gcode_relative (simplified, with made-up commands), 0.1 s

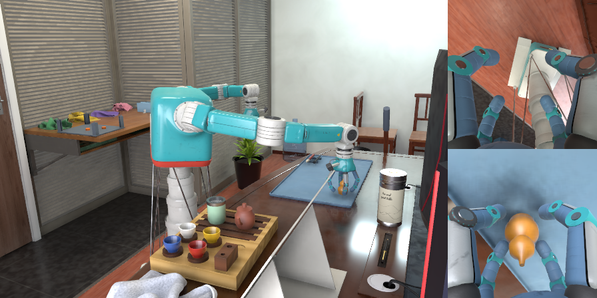R 568 -469 24, 0 1 -100, 29 96 1, 51, tips 0 -32 123, 32 0 123, 0 32 123, -32 0 123. L 403 223 108, 0 1 -100, 86 -51 0, 68, tips 0 41 123, 41 0 123, 0 -41 123, -41 0 123. Base. Camera -110 -1718 564, 18 95 -26, 98 -19 -3

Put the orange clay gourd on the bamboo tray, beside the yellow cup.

T1 G91 G1 X0.0 Y0.0 Z0.0 A0.0 B0.0 C0.0 S46.3
T1 M100 (thumb) 0.0 3.8 -0.6
T1 M100 (index) -4.3 0.0 -0.1
T1 M100 (middle) 0.0 -4.3 -0.1
T1 M100 (ring) 4.3 0.0 -0.1
T2 G91 G1 X0.0 Y0.0 Z0.0 A0.0 B0.0 C0.0 S68.3
